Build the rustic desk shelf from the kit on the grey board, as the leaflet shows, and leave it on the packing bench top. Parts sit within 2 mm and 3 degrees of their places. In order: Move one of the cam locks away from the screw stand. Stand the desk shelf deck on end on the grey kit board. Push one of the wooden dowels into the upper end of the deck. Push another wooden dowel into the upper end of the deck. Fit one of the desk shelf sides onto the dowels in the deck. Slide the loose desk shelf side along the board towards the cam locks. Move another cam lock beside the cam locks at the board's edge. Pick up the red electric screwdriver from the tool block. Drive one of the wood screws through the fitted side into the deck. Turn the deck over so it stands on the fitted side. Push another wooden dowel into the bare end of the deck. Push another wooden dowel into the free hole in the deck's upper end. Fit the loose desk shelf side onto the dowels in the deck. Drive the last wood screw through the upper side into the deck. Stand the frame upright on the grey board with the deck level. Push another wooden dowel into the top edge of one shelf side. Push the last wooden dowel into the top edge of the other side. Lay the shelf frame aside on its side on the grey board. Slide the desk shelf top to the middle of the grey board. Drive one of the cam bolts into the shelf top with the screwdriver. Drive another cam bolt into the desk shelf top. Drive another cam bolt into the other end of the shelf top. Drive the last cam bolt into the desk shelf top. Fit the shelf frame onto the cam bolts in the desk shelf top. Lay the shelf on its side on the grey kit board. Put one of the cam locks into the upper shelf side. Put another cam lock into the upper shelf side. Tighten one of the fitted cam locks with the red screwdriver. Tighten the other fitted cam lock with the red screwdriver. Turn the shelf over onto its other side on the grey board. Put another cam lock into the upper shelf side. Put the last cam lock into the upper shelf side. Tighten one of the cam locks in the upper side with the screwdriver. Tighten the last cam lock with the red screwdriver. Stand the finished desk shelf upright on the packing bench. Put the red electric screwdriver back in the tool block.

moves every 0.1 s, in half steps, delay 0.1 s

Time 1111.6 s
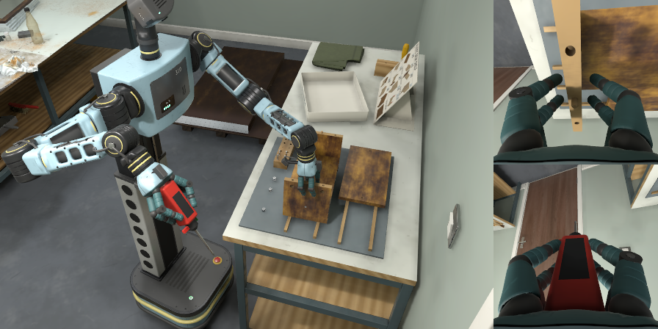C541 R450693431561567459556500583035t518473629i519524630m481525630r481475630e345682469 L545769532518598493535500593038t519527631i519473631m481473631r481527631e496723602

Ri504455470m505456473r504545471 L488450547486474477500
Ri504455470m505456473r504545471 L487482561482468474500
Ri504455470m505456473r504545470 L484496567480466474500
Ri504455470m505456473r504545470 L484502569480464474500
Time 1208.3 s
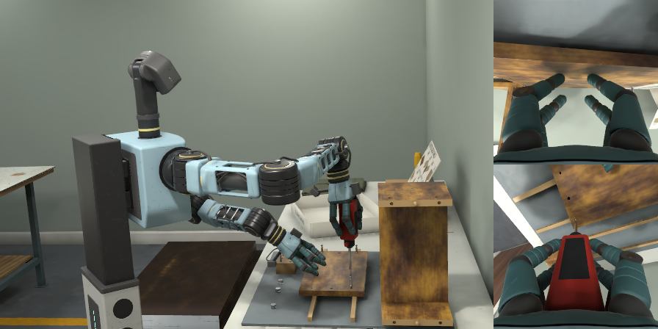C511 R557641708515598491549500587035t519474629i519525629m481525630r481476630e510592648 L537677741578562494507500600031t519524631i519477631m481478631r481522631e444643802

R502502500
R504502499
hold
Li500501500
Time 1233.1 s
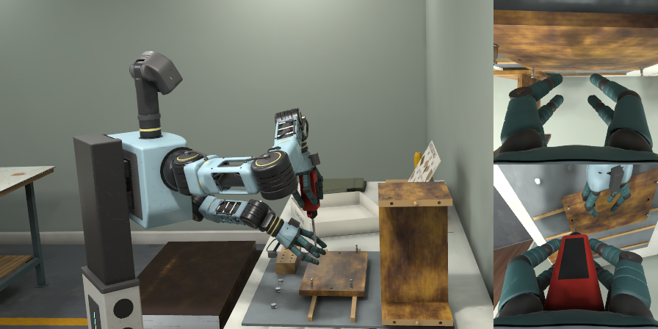C511 R534617715525597501538489592035t519473629i519524629m481525630r481476630e506586643 L538667738584553487518497598038t519528631i519474631m481473631r481527631e444642805

R528426521519470471500 L499486477502522480500
R527426518519470471500 L497486477502520480500
R527424514519470471500 L497486479502520480500
R533422501513468470500 L499486477502520480500
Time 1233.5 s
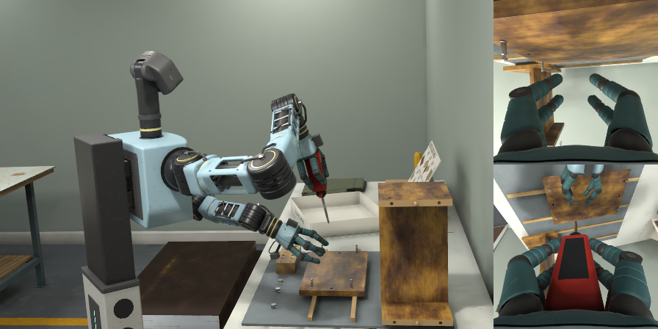C511 R540604719539591517518474595035t519473629i519524629m481525630r481476630e503585641 L538664734587544477529492595037t519527631i519474631m481473631r481527631e444641807

R536420486507468469500 L499486477503520478500
R542420467499470469500 L499486477503520478500
R544418451493470468500 L499486479502520480500
R545420438487472468500 L499486479504522480500
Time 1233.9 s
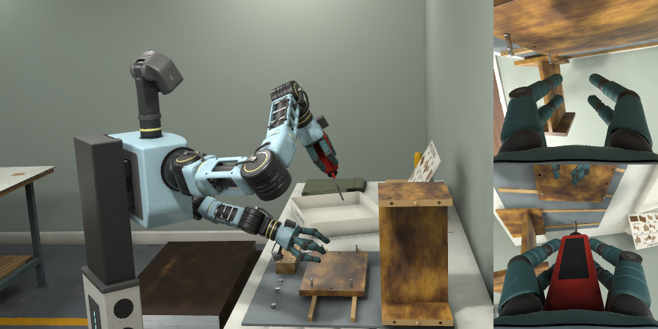C511 R547591714550582527495472596035t519473629i519524629m481525630r481476630e500585638 L539662729588534468539486591037t519527631i519474631m481473631r481527631e444641808

R546422433483472467500 L499486479504520480500
R547422429481474467500 L499486479504520480500
R547424429481474467500 L499484479502520480500
R544426432480476469500 L501484480502520480500
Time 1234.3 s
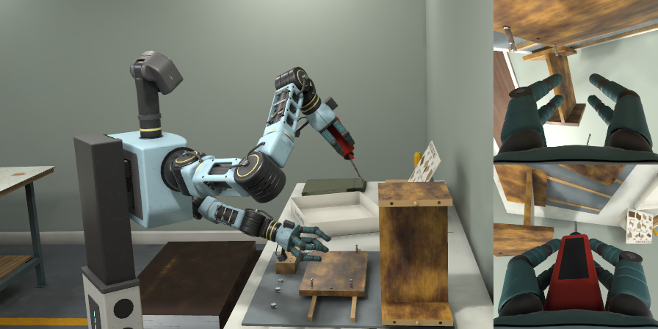C511 R556577702560575528475484596035t519473629i519524629m481525630r481476630e497585635 L539659726587525458547479586037t519527631i519474631m481473631r481527631e444641809

R541430438482476471500 L501486480502518482500
R535442446485480476500 L500488484502516484500
R526454457488484481500 L497490487501512488500
R514470473 L495494493502508492500
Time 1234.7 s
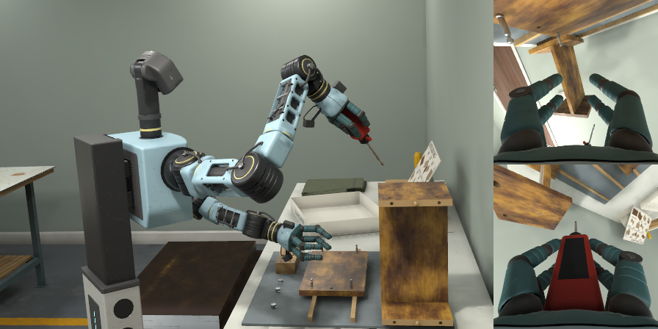C511 R563567693566568530461497592035t519473629i519524629m481525630r481476630e495585634 L539657722585517450553473580037t519527631i519474631m481473631r481527631e444641809

R505482487495496493500 L497498497501504496500
hold
R496496501
hold
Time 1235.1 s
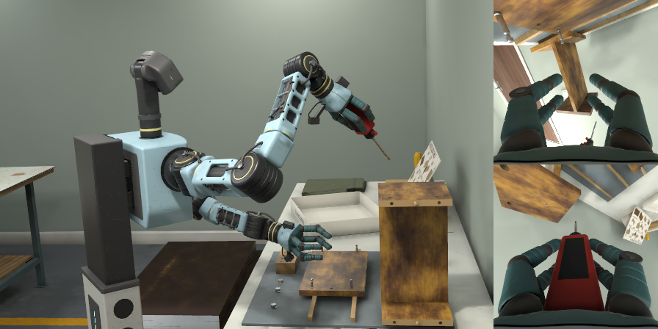C511 R565565691568567530460500591035t519473629i519524629m481525630r481476630e495585634 L539657722584516448554472579037t519527631i519474631m481473631r481527631e443641809

hold
hold
R493496503 L496496501
R491496504
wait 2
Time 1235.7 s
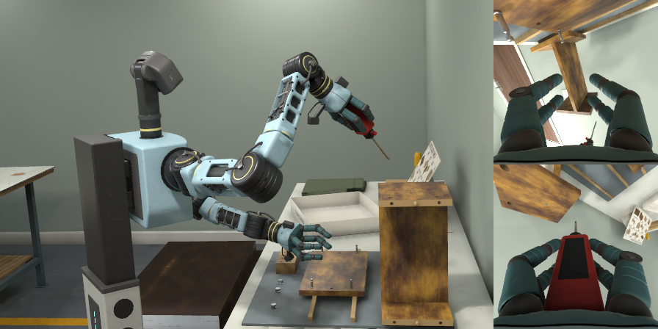C511 R564565691568567530460500592035t519473629i519524629m481525630r481476630e495585634 L539657722584516448554472579037t519527631i519474631m481473631r481527631e444641809

R494496501
L498498502
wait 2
L497498503
B500500499
L497498505 B500500498
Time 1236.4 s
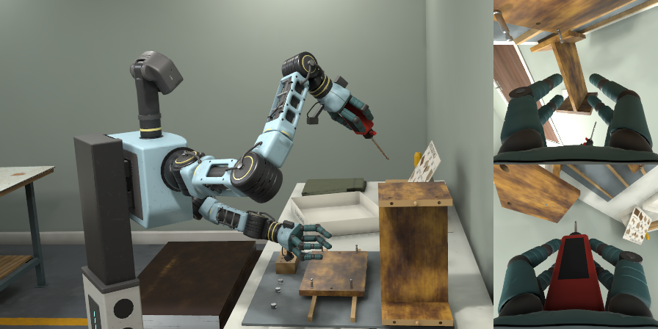C511 R564565691568567530460500592035t519473629i519524629m481525630r481476630e495585634 L539657722584516448554472579037t519527631i519474631m481473631r481527631e444641809

L498498508500498500500 B499500496
L498498510 B499500496
L499498512 B499500495
L499498514500498498500 B499500494
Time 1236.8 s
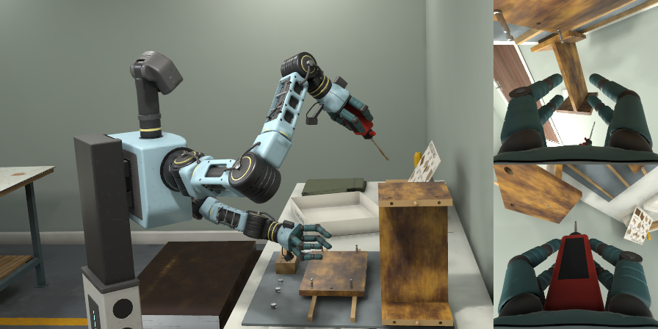C511 R563565689568567529461500592035t519473629i519524629m481525630r481476630e494585633 L539657722584516448554472579037t519527631i519474631m481473631r481527631e444641809

L502498517498496500500 B499500493
L500498518 B499500492
L501498521500496500500 B498500492
L501498523500496498500 B498500491
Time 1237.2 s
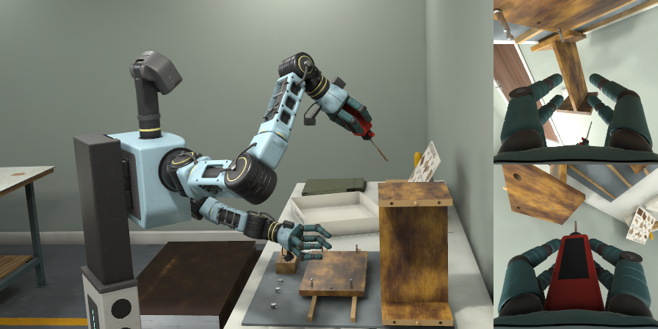C511 R562565686569567527463500593035t519473629i519524629m481525630r481476630e491585631 L539657721584516448555473579037t519527631i519474631m481473631r481527631e444642809

L503498523500494498500 B498500490
L502498525500494500500 B498500488
L504498530500494500500 B498500488
L503498531500494500500 B498500487
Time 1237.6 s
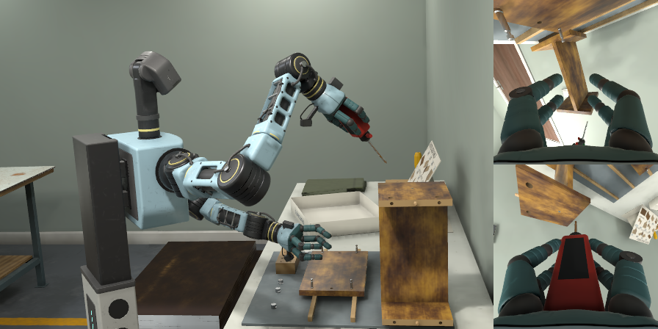C511 R559565680570567525466500594035t519473629i519524629m481525630r481476630e487585628 L539657721584516448555472579037t519527631i519474631m481473631r481527631e445642810

L505498534500492500500 B498500487
L505498534500492500500 B497500485
L504498536500492500500 B497500485
L506498538500492498500 B497500484
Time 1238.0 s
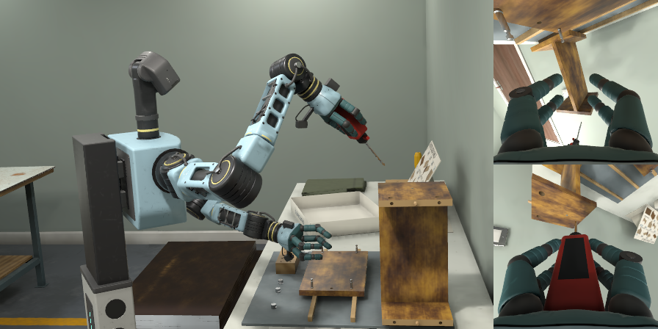C511 R556565674571567522470500595035t519473629i519524629m481525630r481476630e482585625 L539657721584516448555472579037t519527631i519474631m481473631r481527631e446642811

L505498540500492498500 B497500484
L507498543500492500500 B497500482
L507498543500492500500 B497500482
L506498545498490500500 B497500481
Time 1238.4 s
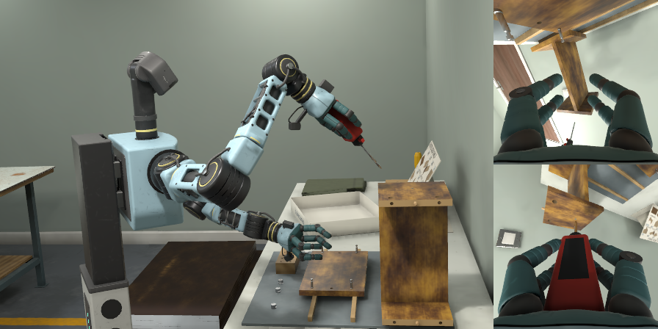C511 R552565666572567519474500597035t519473629i519524629m481525630r481476630e475585621 L539656721584516448555472579037t519527631i519474631m481473631r481527631e447642811

L506500546498490500500 B496500481
L506498546500490500500 B496500480
L507498549500490500500 B496500479
L509498551500490500500e495494523 B496500478
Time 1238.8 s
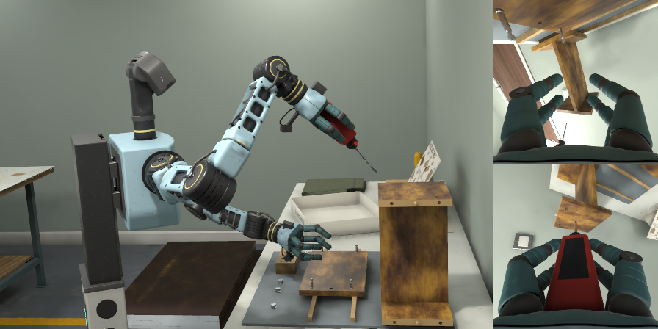C511 R547565658573567515480500598035t519473629i519524629m481525630r481476630e468585616 L539656721584516448555472579037t519527631i519474631m481473631r481527631e448642812

L510500554500490500500 B496501478
L508498553500490498500 B496501478
L508498555500488498500 B496500477
L508498555500488500500 B496500477
